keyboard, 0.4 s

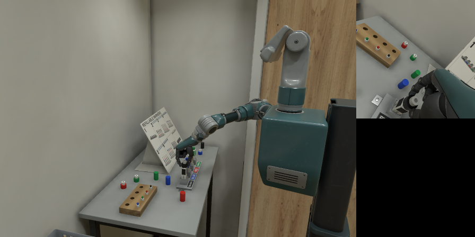R 31 505 1064, 0 100 0, -97 0 24, 8, tips 8 30 125, 24 60 126, 7 45 70, -10 42 62, -21 41 56. Base. Camera 617, 0 26 97, 100 -1 0

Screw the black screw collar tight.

> x8 thumb 3 1 -2 index -1 1 1
